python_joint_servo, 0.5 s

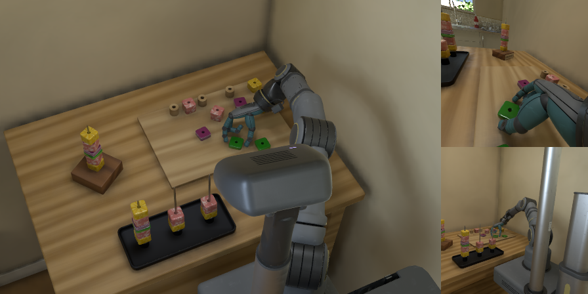R joints 34 57 15 62 32 83 -72, 509 -72 26, -44 36 -82, 64 77 0, 28, tips 13 11 105, 13 67 105, 5 36 62. Torso joints 455. Base. Camera -440 434 1368, 56 -27 -79, -41 -91 2
arm.servo_j([0.598, 1.003, 0.268, 1.082, 0.558, 1.457, -1.258])
arm.gripper.move(0.028)
arm.move_thumb(0.013, 0.011, 0.105)
arm.move_index(0.013, 0.067, 0.105)
arm.move_middle(0.005, 0.036, 0.062)
torso.move(0.455)
base.move(0.000, 0.000, 0.000)

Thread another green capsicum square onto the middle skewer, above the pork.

arm.servo_j([0.598, 1.004, 0.267, 1.084, 0.557, 1.454, -1.260])
arm.gripper.move(0.018)
arm.move_thumb(0.012, 0.018, 0.105)
arm.move_index(0.013, 0.060, 0.105)
